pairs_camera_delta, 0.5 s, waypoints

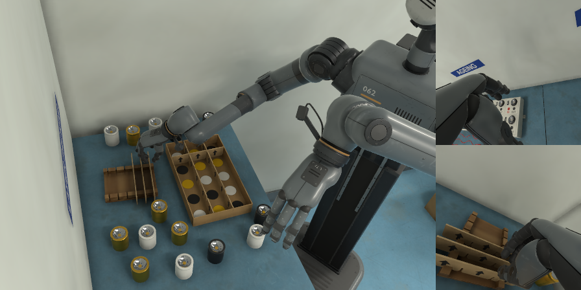R -236 46 1434, -14 68 72, -99 -13 -6, 12, tips 17 32 124, 25 61 124, 6 61 124, -13 41 67. L 137 132 800, -9 69 71, 63 -52 58, 96, tips 17 13 122, 29 -106 123, 6 -107 125, -18 -107 121. Base. Camera 1186, 9 -69 -71

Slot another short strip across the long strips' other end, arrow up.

R: position x=-57 y=+25 z=-24 rotation rx=+1.5 ry=-10.5 rz=-11.4 thumb thumb_x=+0 thumb_y=+0 thumb_z=+0 index index_x=+0 index_y=+0 index_z=+0 middle middle_x=+0 middle_y=-1 middle_z=+0 ring ring_x=+0 ring_y=+0 ring_z=+0 | L: position x=+0 y=+0 z=+0 | base forward=+0 left=+0 turn_left=+0.0
